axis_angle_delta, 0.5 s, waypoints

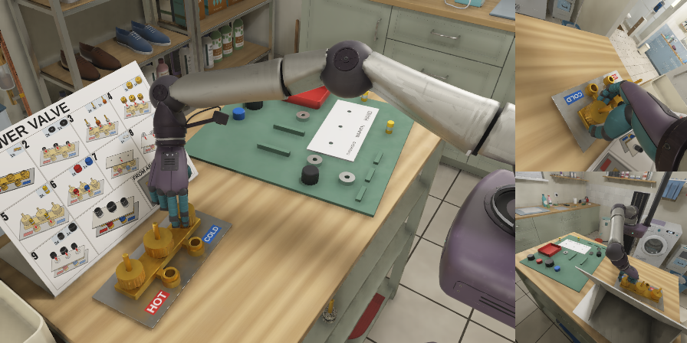R 633 237 916, 0 0 -100, -62 79 0, 53, tips 15 13 124, 24 80 125, 6 80 126, -10 40 66, -21 40 59. Base. Camera 115 682 1577, 45 -62 -64, -81 -59 0

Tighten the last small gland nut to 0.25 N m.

position: 0.0 0.0 -0.1; gripper: 4.2; thumb: 0.0 0.8 0.0; index: 0.0 -0.3 0.0; middle: 0.0 -0.3 -0.1; ring: 0.0 0.0 0.0; little: 0.0 0.0 -0.1
base: 0.0 0.0 0.0
